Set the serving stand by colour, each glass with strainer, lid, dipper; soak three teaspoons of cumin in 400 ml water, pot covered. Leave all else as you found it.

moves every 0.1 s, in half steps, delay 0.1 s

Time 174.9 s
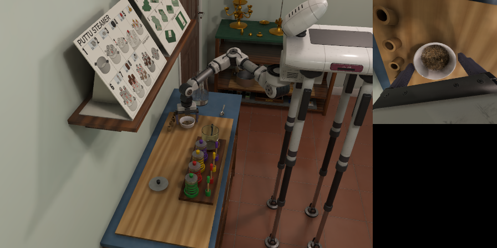C537 R493825685500600501599499513110e566738729

R500500500500500500476
hold
hold
hold
hold
hold
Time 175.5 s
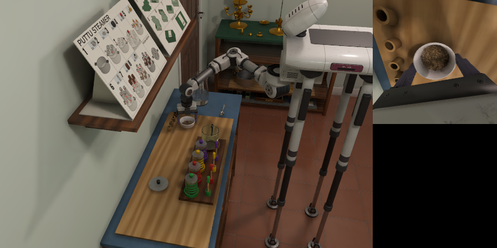C537 R493825685500600501599500513094e566738729

R503490503500502500500
R510474511500506500500e515478506
R524464530499512502500e536470518
R544470554499522502500e561472531
R554488562502524501500e565476530
R545506552509518504500
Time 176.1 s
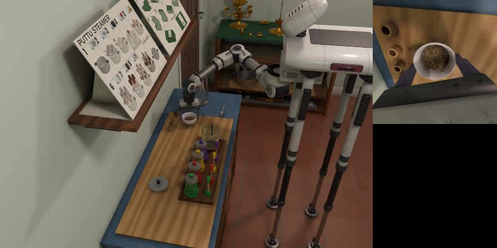C537 R499820693499600501600501502094e576732734

R528508532522510509500
R513496514537504516500
R505482504544502519500
R500476500547500518500e468472478
R500476500547500518500e469506487
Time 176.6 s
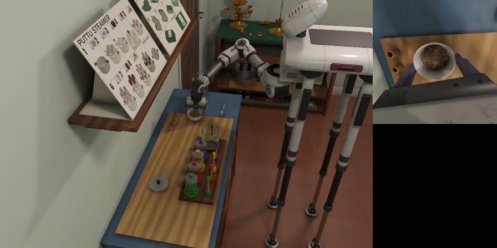C537 R504819699488596527599513497094e576723731

R500474500549500519500e462522486
R500472500548500521500e460522483
R500472500548500521500e455524478
R500472500546500520500
R502472501547500518500
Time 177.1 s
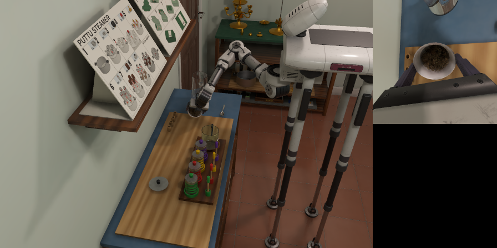C537 R504812699475576560596528505094e568728728

R500472500543500516500
R500476500537502516500
R500484500524502510500
R500492500511500505500
hold
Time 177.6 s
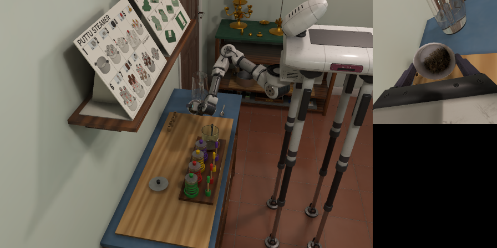C537 R504806699466548581591537516094e556728719

hold
hold
hold
hold
R502502501
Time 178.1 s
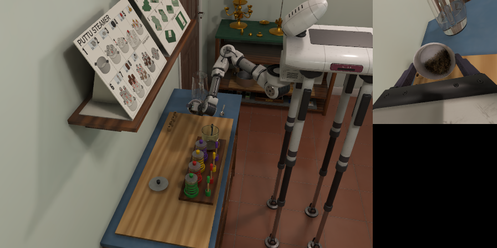C537 R504806699466547581591538516094e556728719

hold
hold
hold
R498510499483498493500e520492515
R498522499465494485500e546488535
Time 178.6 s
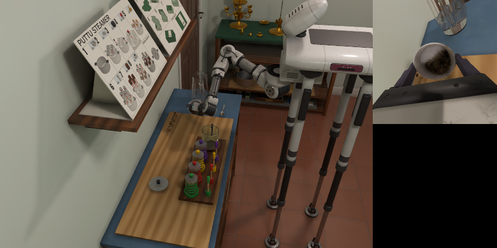C537 R505806699466548581591537516094e557728720

R498530499453486478500e572494555
R496532498448476473500e593524568
R494530498449468472500e598532566
R494528498453462473500e589524551
R497524497458456471500e572512535
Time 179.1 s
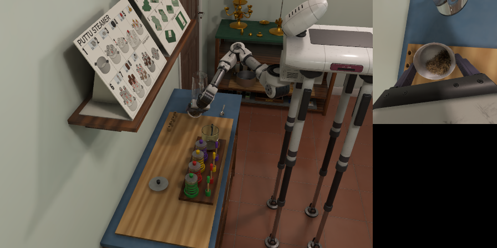C537 R504814699470582548595523520094e578732735

R499522497462452471500e555508524
R499520497468450469500
R500518500472448468500
R502516501477446466500
R503514503483446469500
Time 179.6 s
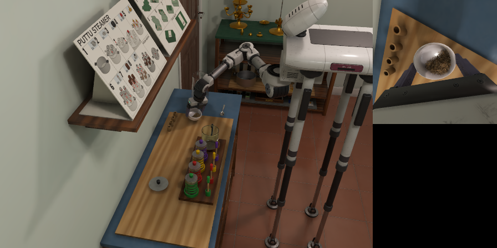C537 R504820698484598510584508554094e585735738

R504516502489456476500
R504518502495468482500e477512492
R502520501498482488500e483508495
R499518502e487504494
R500512500e493504497
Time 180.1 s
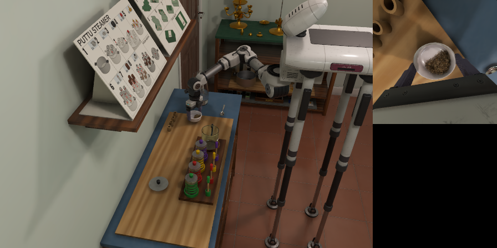C537 R504824699500600500566500575094e581738737

hold
hold
hold
hold
R500502500500500500515
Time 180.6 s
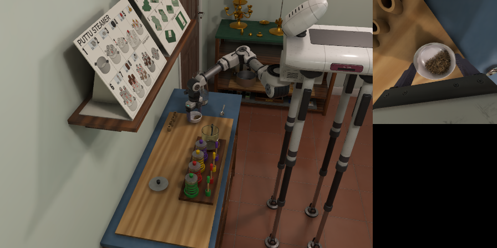C537 R504826699500600501565499576094e581739737

hold
hold
hold
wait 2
R502498501
R502482501
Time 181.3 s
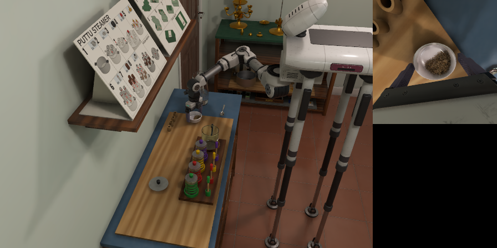C537 R504826699500600501565499576109e581739737

R501462503
R505438504500502500500
R511420509498508499500e526458505
R526410520496518498500e545446506
R541408531493528497500
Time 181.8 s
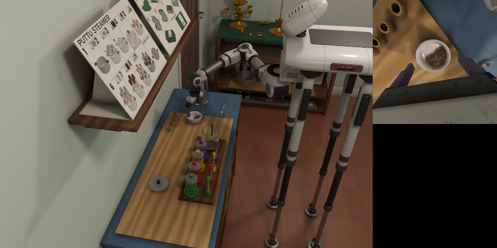C537 R505814700500600500567500574109e584733737

R555416539491536496500
R562420544489542495500
R566430548489546495500e593464507
R569436552487548494500e597466502
R573442553487552494500e603470499
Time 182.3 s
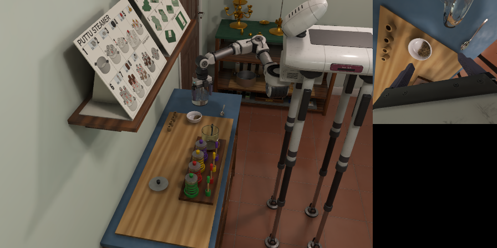C537 R519793709501600492587503549109e604722740

R576446557487554494500e601478493
R578460557487556494500e602486490
R579478560485556496500e602494485
R576510557485554496500
R568542553487548494500
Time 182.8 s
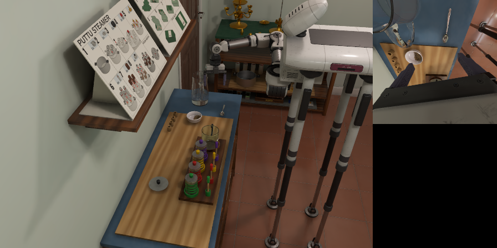C537 R539782724498598480600503502109e630717738

R554574543491532496500
R539592532496514498500e536544502
R526604520e517546507
R516606513e507548509
R509604508e500552511
